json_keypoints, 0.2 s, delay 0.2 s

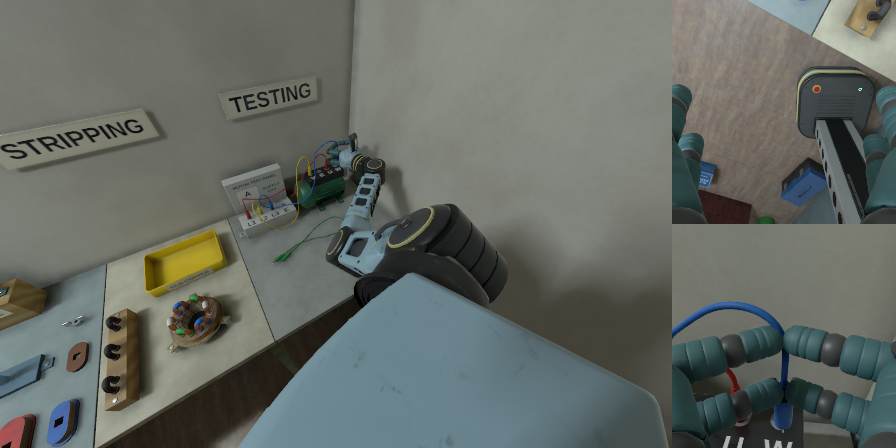R 513 -695 221, 93 -37 -8, -37 -93 5, 0, tips 19 -8 108, 19 7 108, -19 8 108, -19 -8 108. L 474 308 291, 0 0 -100, 0 -100 0, 112, tips 19 66 131, 19 -66 131, -19 -66 131, -19 66 131. Base. Head -57 49. Camera 96 -66 663, 36 -55 -76, -84 -55 0
{"right": {"points": [401.9, -650.9, 230.5, 516.7, -685.9, 220.3, 509.3, -704.5, 221.3], "thumb": [18.6, -7.5, 108.1], "index": [18.6, 7.2, 108.1], "middle": [-18.6, 8.0, 107.7], "ring": [-18.6, -8.1, 107.7]}, "left": {"points": [474.4, 308.4, 411.2, 474.2, 242.5, 291.3, 474.1, 374.2, 291.2], "thumb": [18.6, 66.1, 131.0], "index": [18.6, -66.1, 131.0], "middle": [-18.6, -66.1, 131.0], "ring": [-18.6, 66.1, 131.0]}, "base": [0.0, 0.0, 0.000], "head": [-0.992, 0.858]}

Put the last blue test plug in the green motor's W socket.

{"right": {"points": [410.8, -650.6, 221.1, 524.7, -689.6, 220.6, 516.7, -707.9, 220.6], "thumb": [18.5, 0.0, 102.8], "index": [18.6, -4.8, 99.1], "middle": [-18.6, -3.7, 99.2], "ring": [-18.6, 3.6, 99.3]}, "left": {"points": [474.5, 308.8, 411.1, 474.2, 242.7, 291.2, 474.2, 374.4, 291.0]}, "base": [-0.1, -0.1, 0.000]}
